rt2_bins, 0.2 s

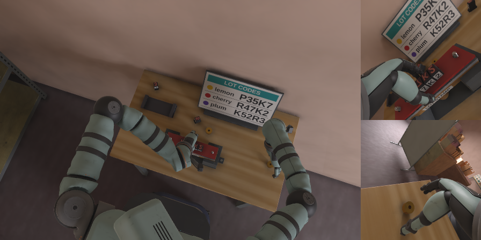R 432 -324 898, 0 1 -100, -87 -50 0, 81, tips 13 -10 103, 19 89 104, 5 90 105. L 389 5 949, -1 -2 -100, -100 0 1, 44, tips 13 -10 104, 20 -66 106, 6 -67 105. Base. Camera 101 -62 2256, 27 10 -96, 32 -95 -1

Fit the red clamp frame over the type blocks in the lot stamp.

0 128 128 128 128 128 128 0 128 128 128 128 128 128 128 128 128 128 128 128 128 128 128 111 128 133 128 129 126 128 128 126 128 128 128 128
